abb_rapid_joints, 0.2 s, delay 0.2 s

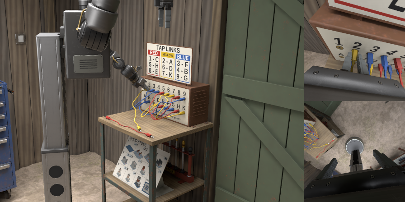R joints 161 9 -124 113 -40 57 -161, 372 -81 1446, 0 0 -100, 0 -100 0, 110. L joints 17 82 -66 91 7 -29 -76, 450 692 982, 67 36 -65, 47 -88 -1, 17. Torso joints 929. Base. Camera 0 -1576 1510, 20 94 -26, 98 -21 2
T_ROB_R: MoveAbsJ [161.0,9.0,-123.6,113.0,-40.2,56.8,-161.1], vmax, fine, tool0;
T_ROB_R: g_MoveTo 110.0;
T_ROB_L: MoveAbsJ [16.6,82.2,-65.6,91.0,6.6,-29.0,-75.7], vmax, fine, tool0;
T_ROB_L: g_MoveTo 17.3;
Set_torso [929.2];
Set_base [0.0,0.0,0.0];

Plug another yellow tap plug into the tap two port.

T_ROB_R: MoveAbsJ [161.3,9.5,-123.4,113.6,-40.2,56.7,-160.8], vmax, fine, tool0;
T_ROB_L: MoveAbsJ [15.1,83.6,-66.2,93.7,9.9,-30.7,-76.1], vmax, fine, tool0;
T_ROB_L: g_MoveTo 32.3;
Set_base [0.4,0.0,-0.1];
